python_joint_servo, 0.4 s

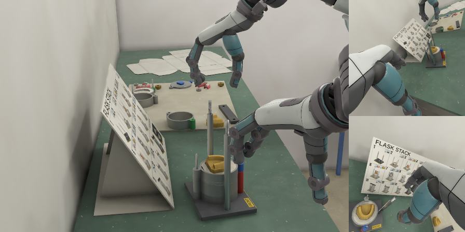R joints 140 20 -98 120 77 -98 120, 599 67 288, 2 0 -100, 92 -40 2, 67, tips 21 14 153, 30 101 155, 5 101 154. L joints 82 99 -53 107 134 -60 -46, 551 502 262, 3 -23 -97, -66 73 -19, 119, tips 22 14 152, 30 -130 154, 6 -130 154. Torso joints 450. Base. Camera 734 1163 620, -3 -93 -36, -100 4 -4
right.servo_j([2.450, 0.354, -1.714, 2.089, 1.347, -1.719, 2.100])
right.gripper.move(0.067)
right.move_thumb(0.021, 0.014, 0.153)
right.move_index(0.030, 0.101, 0.155)
right.move_middle(0.005, 0.101, 0.154)
left.servo_j([1.429, 1.725, -0.919, 1.862, 2.346, -1.053, -0.811])
left.gripper.move(0.119)
left.move_thumb(0.022, 0.014, 0.152)
left.move_index(0.030, -0.130, 0.154)
left.move_middle(0.006, -0.130, 0.154)
torso.move(0.450)
base.move(0.000, 0.000, 0.000)

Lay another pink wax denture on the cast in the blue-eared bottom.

right.servo_j([2.458, 0.606, -1.749, 2.259, 1.279, -1.670, 1.972])
left.servo_j([1.428, 1.724, -0.918, 1.863, 2.342, -1.054, -0.808])
